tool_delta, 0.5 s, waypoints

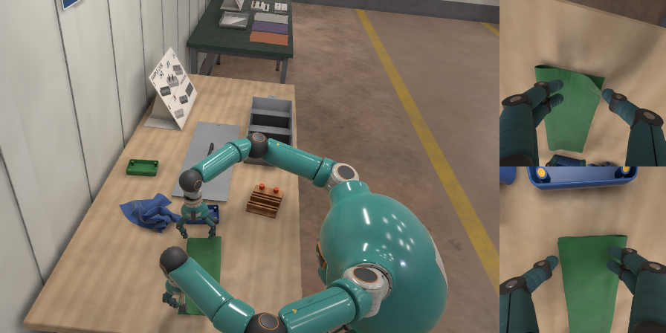R -93 1041 1027, 11 99 1, 99 -11 5, 70, tips 0 -44 145, 12 43 147, -12 43 146. L -94 1046 753, 13 97 18, -98 15 -10, 55, tips 0 37 146, 12 -35 147, -12 -36 147. Base. Camera 1087, 5 58 81, 100 -8 0

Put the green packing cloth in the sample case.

R494505479509499514501t500500500i500501500m500501500 L504496468500500500554t500527500i500470500m500470500 B500500500
